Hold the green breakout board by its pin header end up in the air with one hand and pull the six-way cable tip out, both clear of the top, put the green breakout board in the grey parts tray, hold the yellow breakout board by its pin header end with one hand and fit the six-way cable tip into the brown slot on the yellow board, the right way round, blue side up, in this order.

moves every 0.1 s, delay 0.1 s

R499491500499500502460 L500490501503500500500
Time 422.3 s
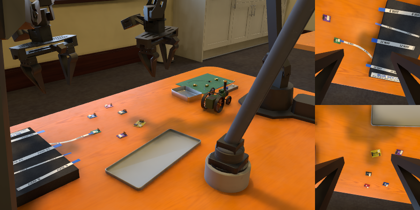C524 R503568455502600501440502420066 L442568423500600498439498421066

R493495500499496503460 L500492501502495499500
R483502500499489504460 L501495502501488497500
R471510500499480505460 L502499501499477495500
R459517501499472505467 L503505500497468492500
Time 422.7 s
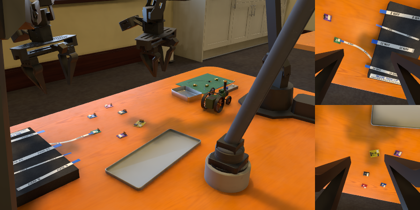C524 R501570455501600501449501414038 L442569423503600497447499415066

R454522500499467506500 L503503499498462490500
R452524498499465506500 L505498498501460489460
R453525497499464507500 L507496498502459488460
R454524497498463507500 L508495499504459488462
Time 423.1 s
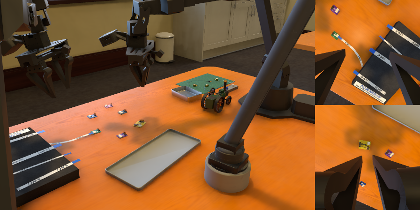C524 R488580454498600500486500401014 L444573423515599497488498401053

R455526498497464509500 L509493501506459488500
R456528498496465512500 L508495502507459489500
R456523497494468518500 L507496502508458489500
R456512495490471525500 L506496502510458490500
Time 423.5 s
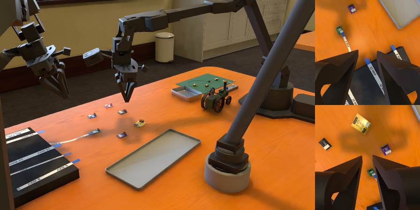C524 R475591453490599494528497404014 L447575423526596509533500406024

R459506493487475529500 L507495502511461491500
R463506494484479531500 L508494502511465492500
R467505495482483530500 L508493502510472494500
R472506497482487526500 L506492502509478495500
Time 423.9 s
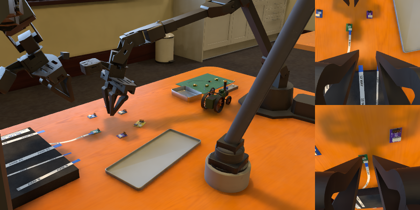C524 R465600450468591474555496417014 L449578423527593527568501426024

R476503499484491521500 L505491502507484497500
R481501500487495517500 L505489502506489498500
R486502500490497512500 L504488502
R489500500492499508500
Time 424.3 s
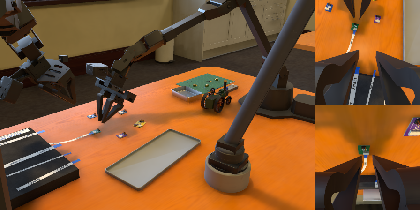C524 R459603449455579458565496424014 L450579423525591534578502437024

R492496501495500505500
L503487502504499500500
R495494502
R496494502
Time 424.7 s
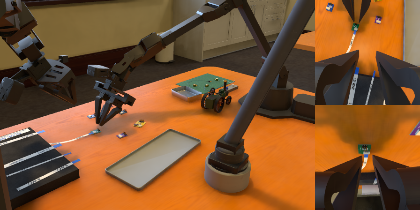C524 R458604449453576454566495425014 L450579424525591534578502438024

hold
R495488500498502503500
R494481497497505505500
R494485497497508505500
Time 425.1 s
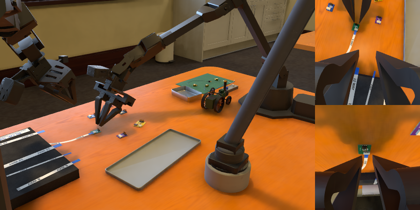C524 R457604449452575454564495424014 L450579424525591534578502438024

R495496497497511504500
R497500495498510503500
R498501495499506503500
R498501496
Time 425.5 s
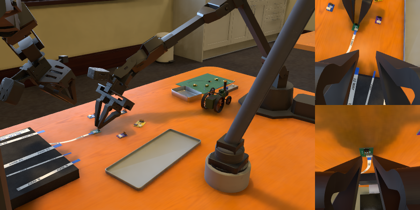C524 R457606449446574458556495418014 L450579424525591534578502438024

R499500498
R498498498
R498496498
hold
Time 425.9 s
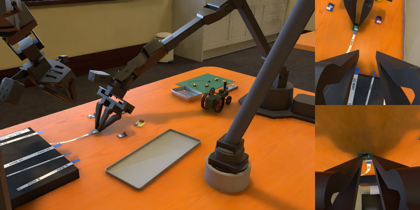C524 R457608449446573459556495417014 L450579424525591534578502438024

R498494498499500502486
hold
hold
R498494498500500501500
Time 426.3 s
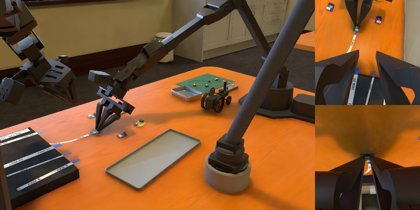C524 R457608449446573458556494417007 L450579424525591534578502438024

hold
hold
R498491498
R495471498499499503500
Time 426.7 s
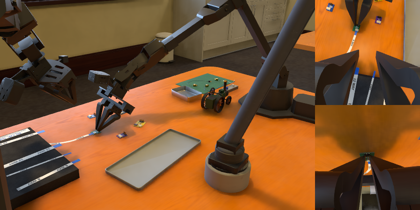C524 R457608449446573459556495417007 L450579424525591534578502438024

R494448498498498505500
R497428499498493507500
R500413500498488509500 L504487504
R505416500498485508500 L512491519504498499500
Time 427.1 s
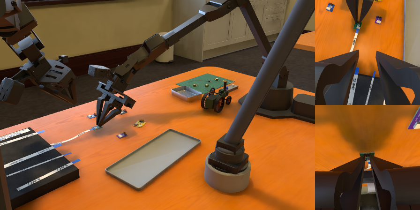C524 R458598447449573455561494421007 L450579424525591534578502438024

R509429498499485507500 L521496534505497497500
R509442496499486506500 L526499542
R508451495499489506500 L526500538504498497500
R505457497498492506500 L520497528
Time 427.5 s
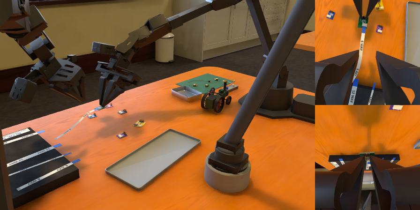C524 R463586446456572447573495432007 L456581432526589537580501440024

R501461500498495506500 L513494519504499498500
L507492513
R496469502 L504491509
hold
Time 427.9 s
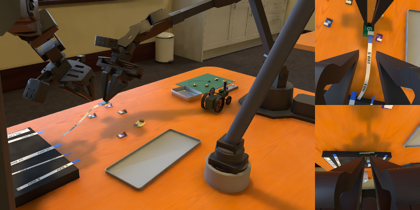C524 R464583446458572445576494435007 L459582436527589537581500441024

hold
L509498511
L515507516502501500500
L518510518
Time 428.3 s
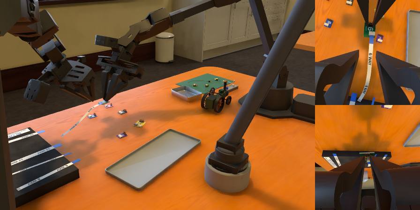C524 R464583446458572445576494435007 L459584437527589537581500441024

L517508516502502500500
L512503512
L506499510
hold
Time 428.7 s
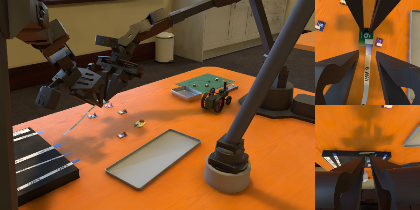C524 R464583446458572445576494435007 L463589440527589536580500440024

L503492507
hold
hold
L503489506503500499476
hold
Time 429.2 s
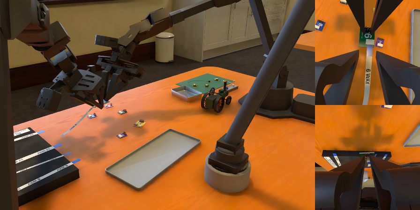C524 R464583446458572445576494435007 L463590440527589536580500440021

hold
hold
L502490506
hold
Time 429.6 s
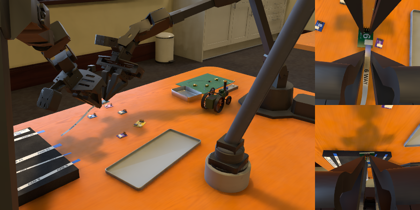C524 R464582446458572445576494435007 L464590440528589536580500440006

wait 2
L498488501503500500500
L494486497
L492485494
L489485492503499500500
L486486490
L482487488
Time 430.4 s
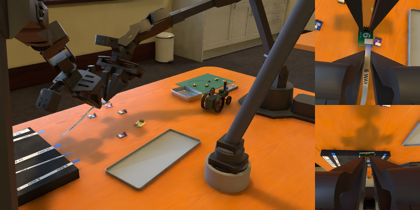C524 R465582445459572444576494436007 L463590438528589536579499439006

L483487488
L487485489
L490484492
L492484494
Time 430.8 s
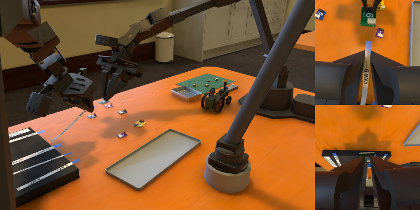C524 R464582446458572444576494435007 L459590433528589536580499440006

hold
hold
hold
hold
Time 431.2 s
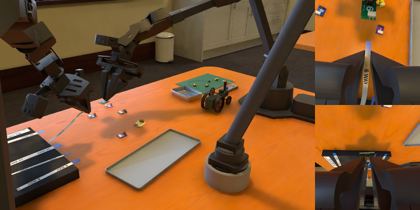C524 R464582446458572444576494435007 L458590432528589536580499440006

R508483498499499505500
R522491493500497504500
R540499487500496503500
R552504480500495503500
R559506476499494503500
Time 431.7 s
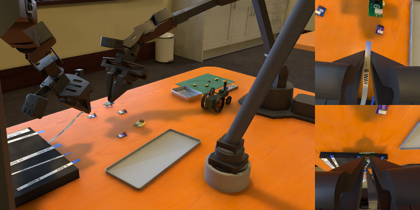C524 R472585445460572444578495437007 L458590432528589536580499440006

R561507477499494503500
R562508480499494503500
R562509481499494503500
R561509481499495503500
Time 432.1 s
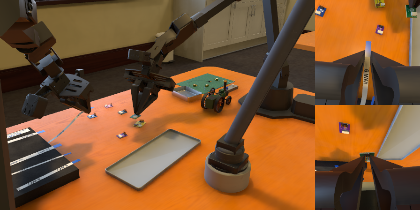C524 R491592439464573442582496443007 L458590432528589536580499440006

R558511482499495502500
R547517486500497501500
R534523492500498500500
R518521497
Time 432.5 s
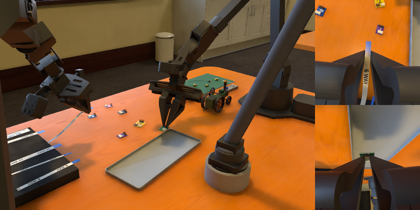C524 R509600434467573440586497449007 L458590432528589536580499440006

R508516500
R502512500
R500506499
R499503499
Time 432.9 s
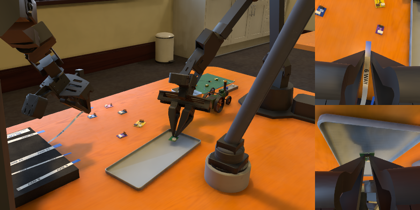C524 R512605434467573440586497449007 L458590432528589536580499440006

R499501499500500501510
hold
hold
hold
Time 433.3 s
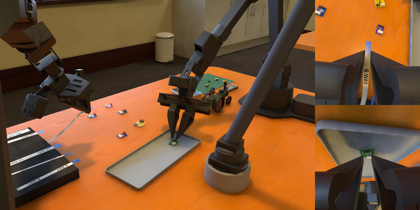C524 R512607434467573441586497448017 L458590432528589536580499440006

L498484503
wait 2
R497481497498500502500
R493467498498500503500
R483457508498500503500
R471456521500499503500
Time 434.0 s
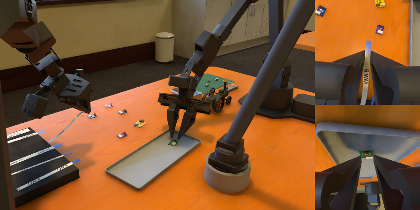C524 R512604434468574441585495448017 L458590432528589536580499440006

R460471536503499501500
R455486546506499500505
R454495549507499499500
R457500548507498498500
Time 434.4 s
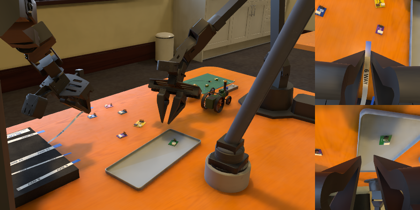C524 R502598444470576443586496449022 L458590432528589536580499440006

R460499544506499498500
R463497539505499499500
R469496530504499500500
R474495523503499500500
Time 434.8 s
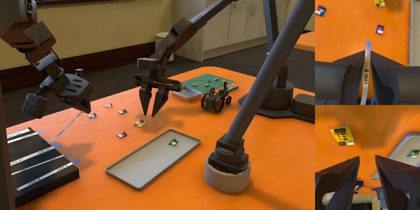C524 R492600457474581448586495450022 L458590432528589536580499440006

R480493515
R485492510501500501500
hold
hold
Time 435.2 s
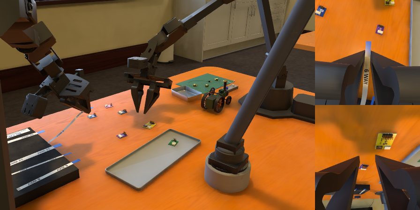C524 R487601462476583450587495451022 L458590432528589536580499440006

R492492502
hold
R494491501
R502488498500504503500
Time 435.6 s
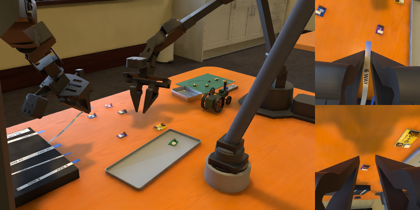C524 R487601462477583450587495451022 L458590432528589536580499440006

R512485495500507503500
R524483490500512503500
R532481484500514504500
R532485484500515504500
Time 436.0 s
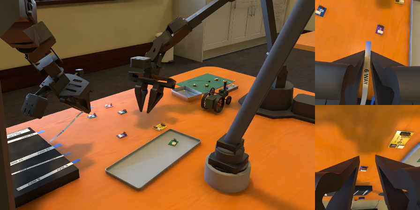C524 R493600461471584453581495442022 L458590432528589536580499440006

R529490487501514504500
R523494491501512503500
R518494493500509503500
R512494494500506503500
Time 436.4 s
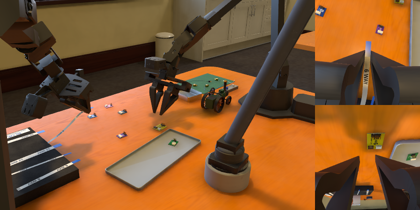C524 R502600458465584459572496431022 L458590432528589536580499440006

R507493495
hold
hold
hold
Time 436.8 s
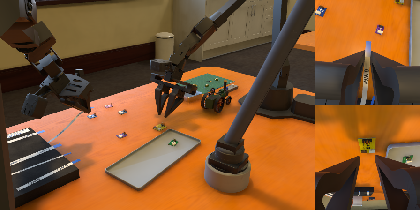C524 R504601457464584460570497429022 L458590432528589536580499440006

hold
R498499501499501502500
R497507503499501501500
R497513504
R497517505
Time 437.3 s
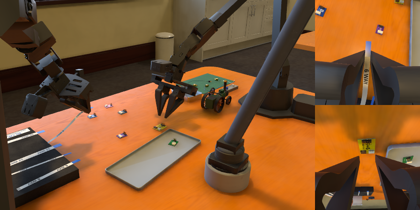C524 R504603457463584460571497429022 L458590432528589536580499440006

R497514505
R498510503
R498506502
R498503502
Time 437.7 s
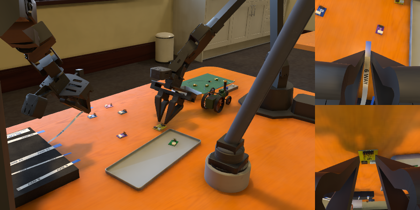C524 R504608458463584460570497429022 L458590432528589536580499440006

R498501501
R498500501
R498499501500501501500
hold
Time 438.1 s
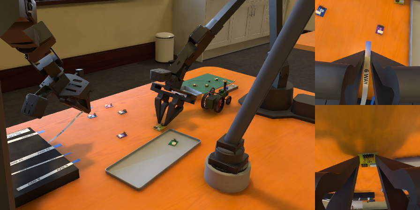C524 R504609458463584460570497428022 L458590432528589536580499440006

hold
R499498501500501501478
hold
hold
hold
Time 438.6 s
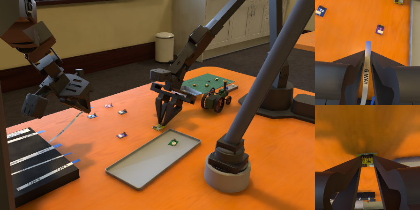C524 R504609458463584460569497428015 L458590432528589536580499440006

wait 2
R495483499499500502500
R489468496499500503500
R478456490499498503500
R465448483499497504500
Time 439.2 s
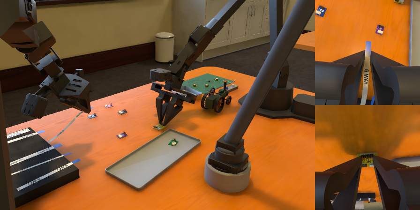C524 R504607458464584460569495427014 L458590432528589536580499440006

R455450479499495504500
R449455476499495504500
R444463477499495503500
R442467478499496502500 L499485504
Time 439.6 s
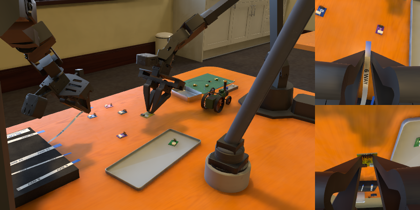C524 R491594453464584458571495430014 L458590432528589536580499440006

R444470480500496502500 L504487509504501501500
R450473481 L509490515
R460476483500497503500 L512490518505502501500
R470478485 L513492516
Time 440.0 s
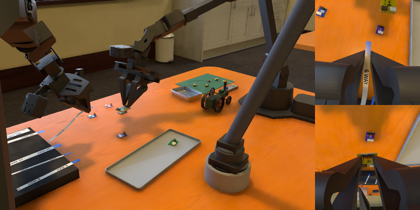C524 R475588448466584457573495432014 L458590433528589537580500440006

R479481489499498503500 L510492512
R485484491 L506491510
R490486494
hold
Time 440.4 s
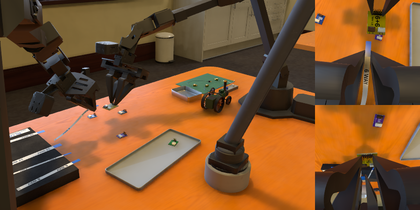C524 R470586445467584457574495433014 L461590436528589537579501439006

hold
hold
L504495504
L506499502
L507503501503500499500
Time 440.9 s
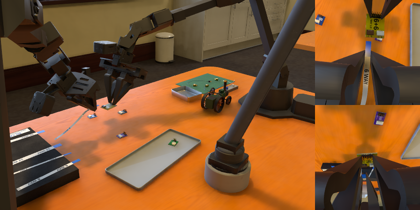C524 R469585445467584457575495434014 L461590436528588538579501439006

L508505499
hold
hold
hold
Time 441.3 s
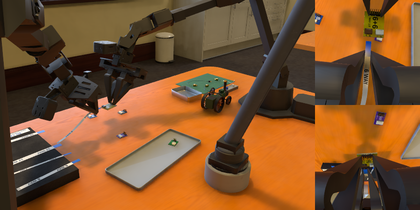C524 R469585445467584457575495434014 L462593435528588538579501439006

hold
L504494504
L504492506
L505491508
L504488509503500500500
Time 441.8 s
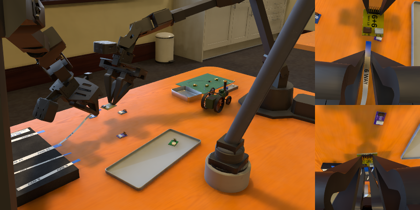C524 R469585445467584457575495434014 L463593436528588538579501439006

hold
L503489507
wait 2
L502489508
L502488509
